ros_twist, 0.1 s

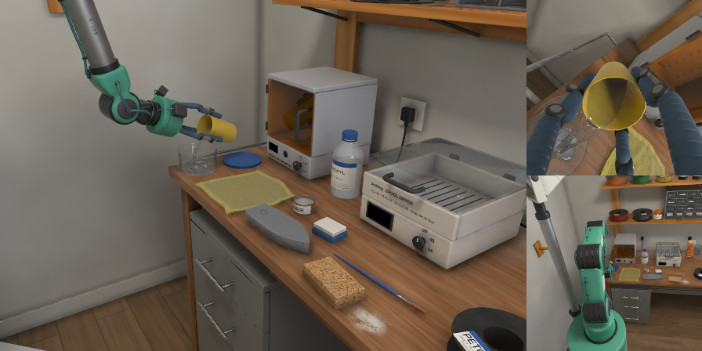R 519 649 113, 55 73 -39, 24 31 92, 69. Camera 936 -546 526, -20 89 -41, 98 22 1

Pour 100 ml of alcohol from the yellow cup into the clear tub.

twist: {linear: {x: 0.005, y: 0.007, z: -0.002}, angular: {x: 0.07, y: 0.00, z: 0.00}}
gripper: {position: 0.065}
